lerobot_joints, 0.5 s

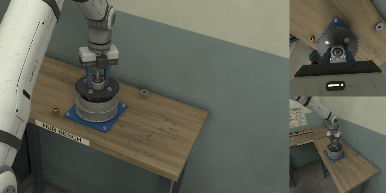R joints -25 48 84 1 48 146, 623 261 941, 0 1 -100, 85 -53 -1, 43. Torso joints 566. Camera -81 -366 1581, 69 43 -59, 59 -80 11
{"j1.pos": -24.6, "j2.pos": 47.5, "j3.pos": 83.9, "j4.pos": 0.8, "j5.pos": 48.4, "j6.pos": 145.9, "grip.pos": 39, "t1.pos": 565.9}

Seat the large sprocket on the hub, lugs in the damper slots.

{"j1.pos": -24.9, "j2.pos": 46.9, "j3.pos": 84.6, "j4.pos": -0.3, "j5.pos": 48.9, "j6.pos": 146.9, "grip.pos": 49, "t1.pos": 565.2}
